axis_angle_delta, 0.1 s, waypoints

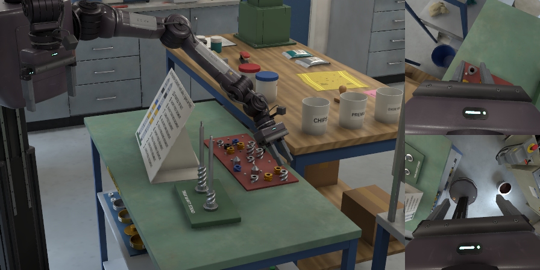R 395 -199 469, 0 0 -100, 0 -100 0, 110. L 621 543 78, 65 -15 -75, -22 -98 0, 34. Base. Camera 1398 -1026 924, -53 75 -40, 82 58 0

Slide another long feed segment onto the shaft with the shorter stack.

right position: 0.0 0.0 0.0; rotation: 0.84 -0.55 -0.06 0.1
left position: 0.0 -0.1 -3.3; rotation: -0.41 -0.54 0.73 0.3
base: 0.0 0.0 0.0
